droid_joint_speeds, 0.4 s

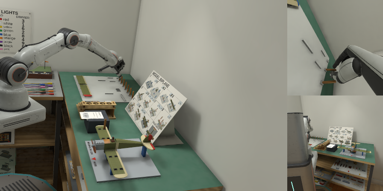R joints -4 61 57 76 24 -141, 974 143 60, 60 -13 -79, 48 85 23, 4, tips 21 48 177, 22 85 178, 9 62 105, -14 57 94, -30 55 84. Torso joints 485. Base. Camera -599 -1291 793, 74 56 -38, 64 -75 16

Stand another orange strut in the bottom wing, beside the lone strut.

[0.00, 0.00, 0.00, 0.00, 0.00, 0.00, 1.00, 0.000, 0.018, 0.000, 0.003, -0.019, 0.001, 0.000, 0.000, 0.000, 0.000, 0.000, 0.000, 0.000, 0.000, 0.000, 0.000, 0.000, 0.000, 0.000]
